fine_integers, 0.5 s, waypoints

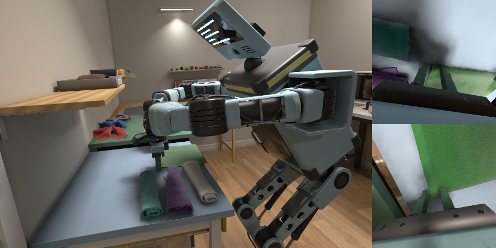R 536 -262 775, 0 13 -99, 1 99 13, 30. L 540 -33 776, 1 -15 -99, 0 -99 15, 32. Base. Camera 571 801 1162, -18 -95 -25, -98 20 -5
53570,-26226,77545,105,31314,2075,2991,54028,-3316,77594,29942,-21,172,3227,0,0,0

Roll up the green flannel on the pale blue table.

53574,-25866,77392,96,31314,1982,1814,54004,-3719,77385,29923,-25,161,1739,1,-10,-1
